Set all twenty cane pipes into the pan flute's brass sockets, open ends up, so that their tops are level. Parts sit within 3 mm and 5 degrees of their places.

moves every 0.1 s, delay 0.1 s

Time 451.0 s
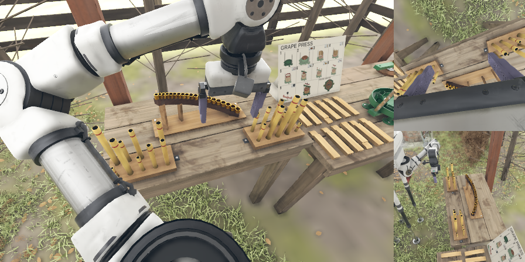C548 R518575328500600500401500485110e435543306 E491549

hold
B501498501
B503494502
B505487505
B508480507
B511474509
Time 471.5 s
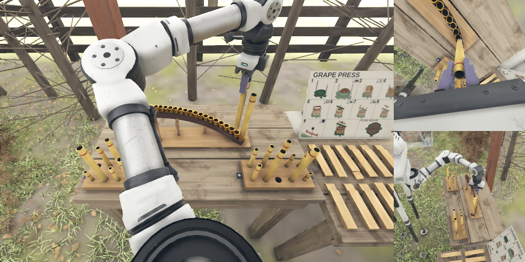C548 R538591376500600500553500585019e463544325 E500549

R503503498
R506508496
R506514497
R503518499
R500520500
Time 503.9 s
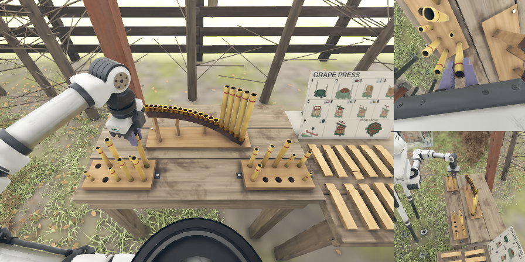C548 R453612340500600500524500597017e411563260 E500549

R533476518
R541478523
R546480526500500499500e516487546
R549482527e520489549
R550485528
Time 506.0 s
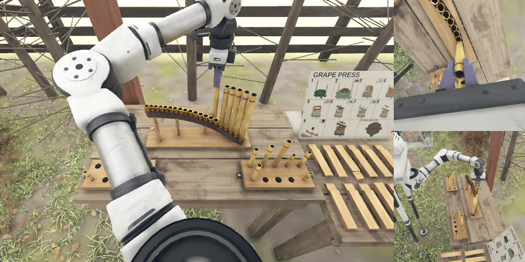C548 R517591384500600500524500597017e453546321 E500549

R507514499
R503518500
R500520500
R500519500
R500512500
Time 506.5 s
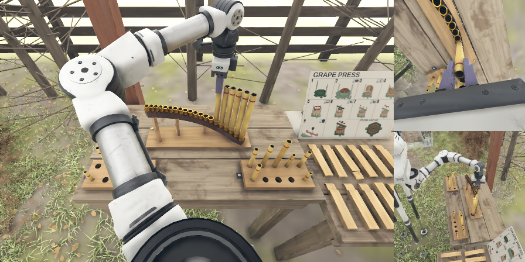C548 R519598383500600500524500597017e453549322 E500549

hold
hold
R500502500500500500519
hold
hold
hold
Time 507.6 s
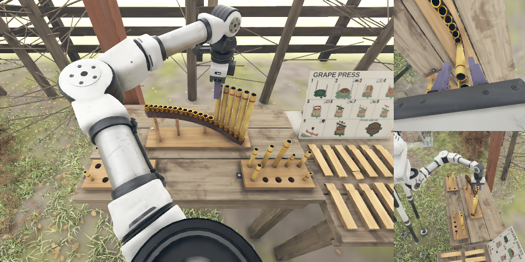C548 R517601383500600500524500597036e452551322 E500549

R460501492500499500500
R455502484
R452503479500498500500
R450502476
R448502473499499500500
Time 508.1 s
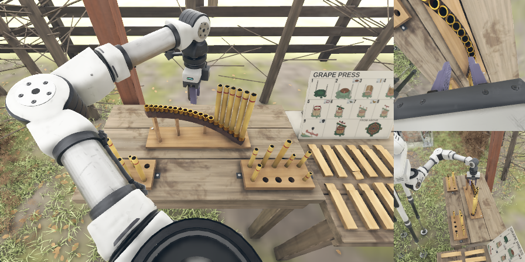C548 R498602378500600501523499597036e438551310 E500549

R448503471499499500500e467506459
R448503471e470507458
R449503471500499500500e472508455
R449503471500498501500
R449503470
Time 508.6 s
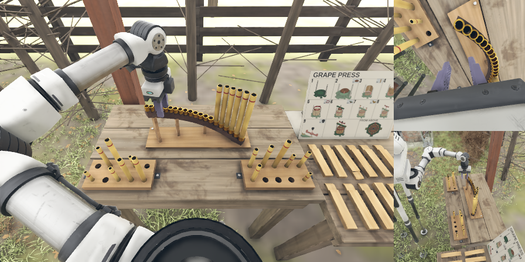C548 R469603362500600500521499598036e421554289 E500549

R448504471
R449505471499499500500
R451505473
R454505475500498500500
R458504477
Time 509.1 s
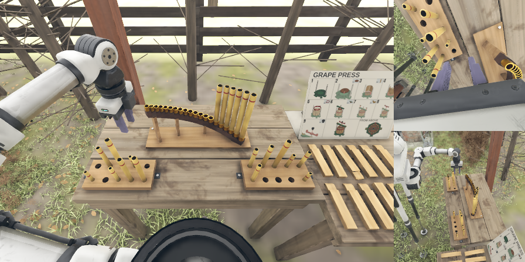C548 R443605348500600500519500598036e413557265 E500549

R466504481
R475503486
R484502492
hold
hold
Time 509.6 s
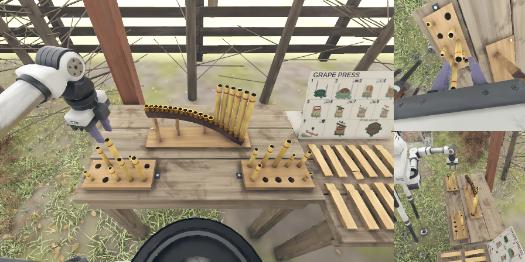C548 R430607340500600500518500598036e411559252 E500549

hold
R500516500
R499531499
R500535499500499500500e497520498
R500526500
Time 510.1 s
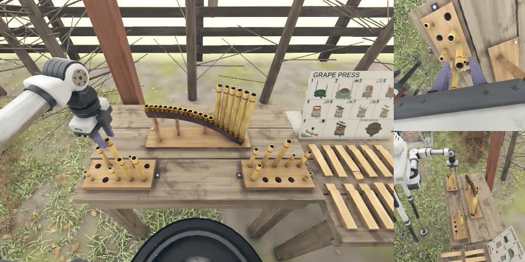C548 R429615340500600500518500598036e410562251 E500549

R500515500
hold
hold
R500499501500500500464
hold
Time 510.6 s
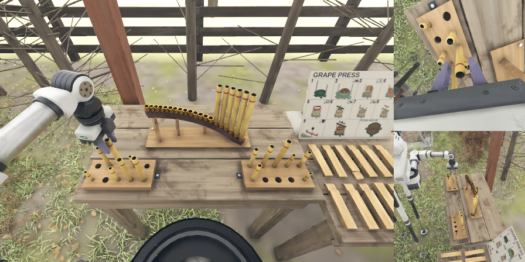C548 R429620340500600500517500599036e410567251 E500549

hold
hold
hold
hold
hold
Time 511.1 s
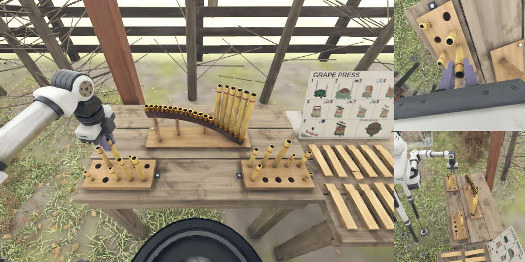C548 R429620340500600500517500599017e410566251 E500549

hold
R500498500
R500487500
R502473502
R511466511
R522467521
R534472527
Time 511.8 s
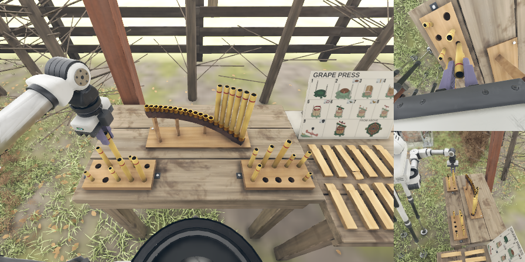C548 R431611342500600500517500599017e410562254 E500549

R543476529
R548480527
R551482525
R552483523e516489542
R553484522
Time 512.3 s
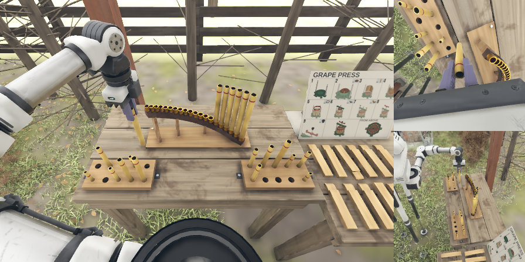C548 R452599355500600500517500599017e416553273 E500549

R553486521
R553486522
R553487522
R554488522
R553489523
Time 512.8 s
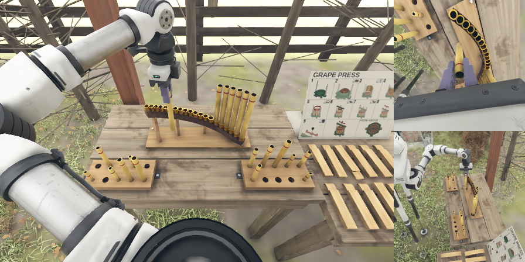C548 R479592367500600500517500599017e427546294 E500549

R553491525500500499500
R550495527e536499538
R545501528e536504536
R533506524
R521509518
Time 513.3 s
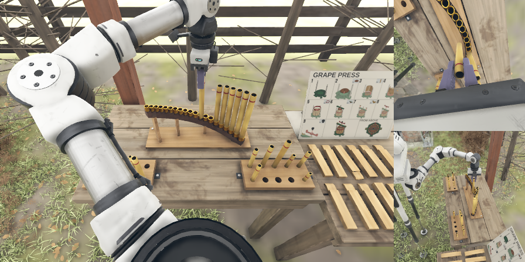C548 R505588380500600499516501599017e445544314 E500549

R509506510
R503502504
hold
hold
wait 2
R504504500
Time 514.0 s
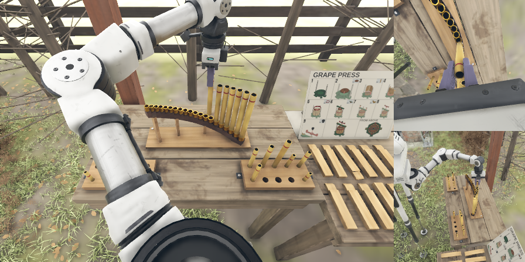C548 R511591385500600500517500599017e450545318 E500549

R508508499
R508514500
R503518500
R500520500
R499519500
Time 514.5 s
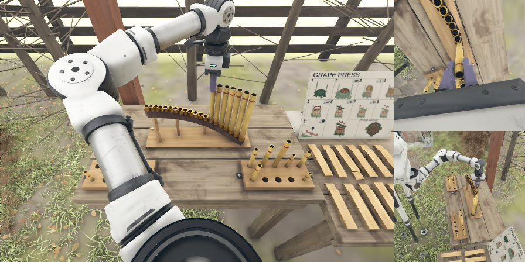C548 R513597384500600500517500599017e451547320 E500549

R500512500
R500505500
R500502500
hold
R500502500500500500519
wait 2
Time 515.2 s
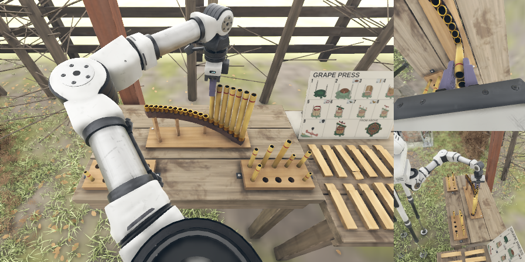C548 R513601385500600500517500599017e450549320 E500549

hold
hold
hold
R501497500
R504487500500501500500
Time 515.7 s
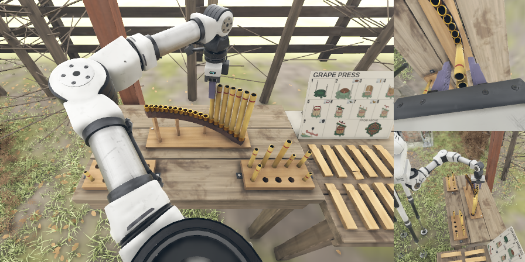C548 R513601384500600500517500599036e450549320 E500549

R507475499
R512469496500503500500
R516470494500504500500
R519476491499505500500
R521483487500505500500
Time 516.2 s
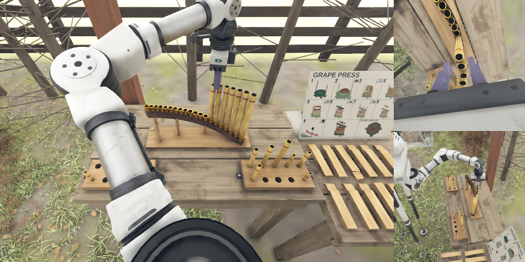C548 R518590383500600500520500598036e454544320 E500549

R524490483500505500500
R526494480500504500500
R527498478500504500500
R527500477500504500500
R527502477499505500500
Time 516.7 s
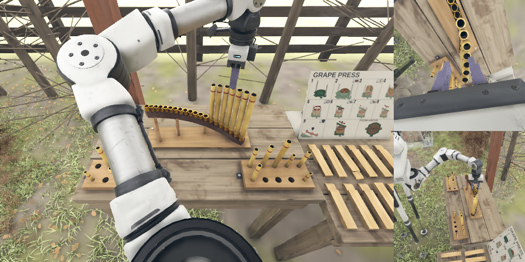C548 R530585375500600500528500596036e458540321 E500549

R528503477499505500500
R528506476500505500500e510502506
R528508476500504500500
R527511477500505499500
R527514479500505500500
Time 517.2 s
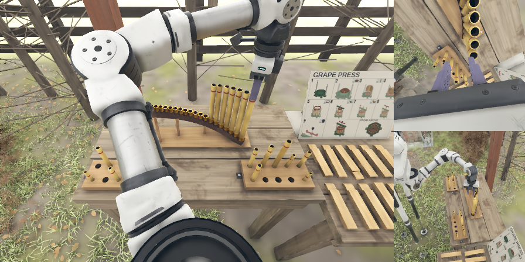C548 R543586364500600500535500594036e463540324 E500549

R526517479500505500500
R526519480500504500500
R524520481500504500500
R524521481499505500500
R523521482499505499500
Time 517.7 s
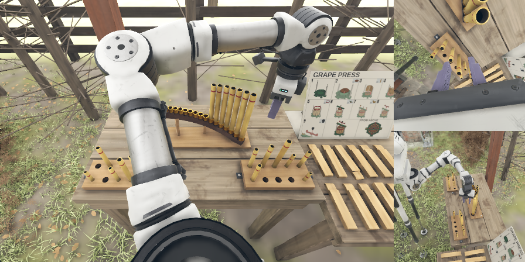C548 R558595352499600500543500590036e471541327 E500549

R523521483500504499500
R521520484500504500500
R520518485500505500500
R516516488e513510507
R513512491
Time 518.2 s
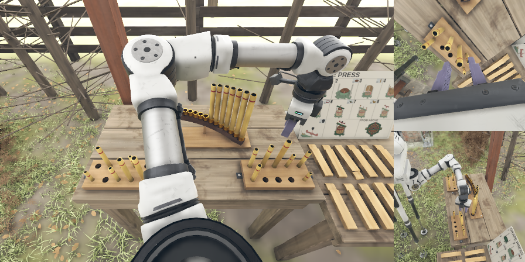C548 R568605344500600500550500587036e479545331 E500549

R507507495
R503503498
hold
hold
R499516499
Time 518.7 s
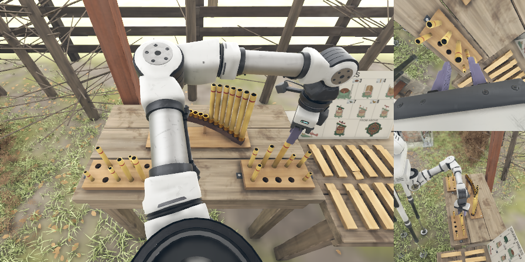C548 R572609341500600500552500586036e482547333 E500549

R499531499
R500535499
R500526500
R500515499
hold
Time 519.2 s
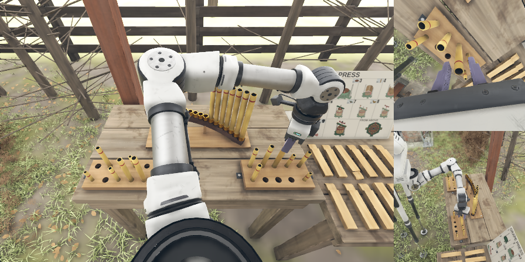C548 R572621340500600500552500586036e482552334 E500549

hold
R500499500500501500464
hold
R500500500500500500500
hold
